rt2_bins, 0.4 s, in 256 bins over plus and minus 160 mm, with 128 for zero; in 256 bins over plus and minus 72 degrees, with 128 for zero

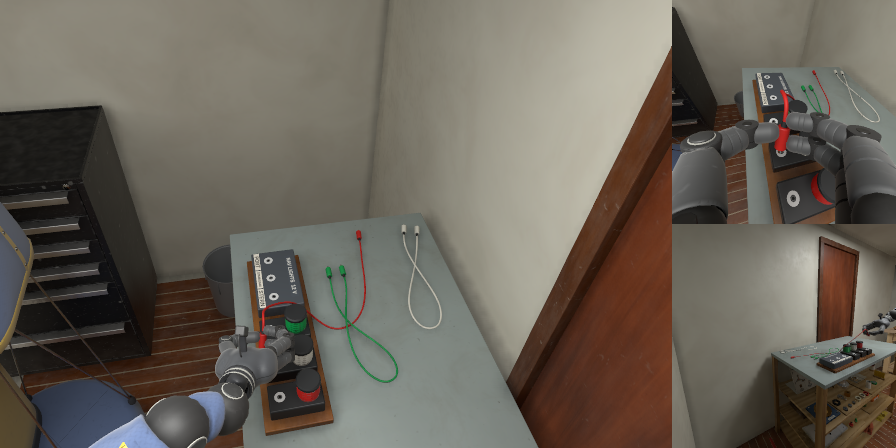R 715 -319 195, 31 81 -49, 94 -32 7, 6, tips 0 -17 158, 15 11 159, -15 13 160. Base. Camera 690 -935 1056, 20 71 -67, 97 -24 3

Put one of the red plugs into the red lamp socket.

0 125 107 119 143 121 88 255 128 128 128 128 128 128 128 128 128 128 128 128
